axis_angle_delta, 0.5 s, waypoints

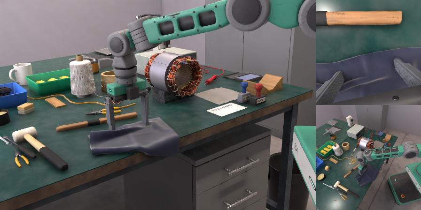R 651 -190 775, 1 -1 -100, -71 -70 0, 109. Camera 382 785 1194, 17 -93 -33, -99 -16 -5

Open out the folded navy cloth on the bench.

position: -3.1 -0.8 -0.5; rotation: 0.25 0.97 -0.03 0.6; gripper: 10.9
